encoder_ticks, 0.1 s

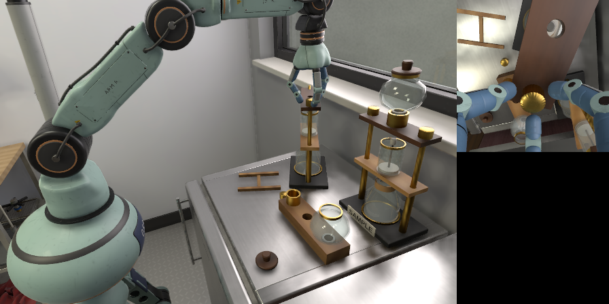R joints 3 42 47 0 85 42, 638 -31 299, 0 -1 -100, 71 -70 1, 39, tips 0 -28 146, 24 13 146, -23 14 146. Torso joints 314. Base. Camera 197 -715 589, 23 85 -48, 94 -32 -11
2079,2529,2588,2047,3019,2525,39,0,-28,146,24,13,146,-23,14,146,314,0,0,2048

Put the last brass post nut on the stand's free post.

2079,2531,2568,2047,3037,2522,38,0,-28,146,24,13,146,-23,13,146,314,0,0,2048
